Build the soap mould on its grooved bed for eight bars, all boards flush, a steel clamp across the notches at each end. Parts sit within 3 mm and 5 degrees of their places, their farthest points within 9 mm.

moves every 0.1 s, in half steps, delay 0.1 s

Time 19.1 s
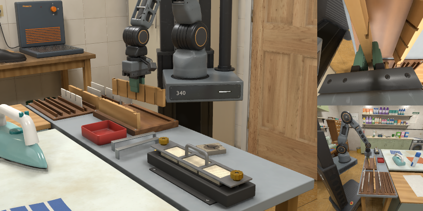C515 R481595631499600500426500433013e514477668

R525540492499512498500
R506522498
R502506499500500500500
hold
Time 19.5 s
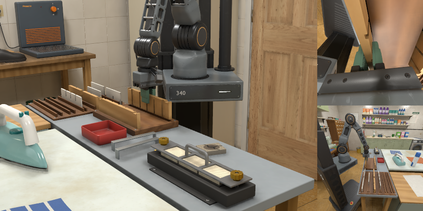C515 R488603629500600500417500444013e512479661

hold
R498502501501500502500
R497506503503500503500
R498510501
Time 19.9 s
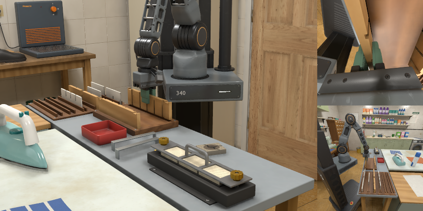C515 R488603629499600500417499444013e512479661

R500512497
R502514499497500500500
R498514501496500498500
R498510501
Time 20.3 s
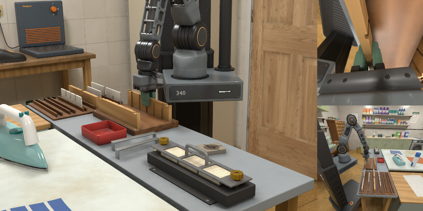C515 R488606629498600500417499444013e510481659

hold
hold
R500502500500500500511
hold
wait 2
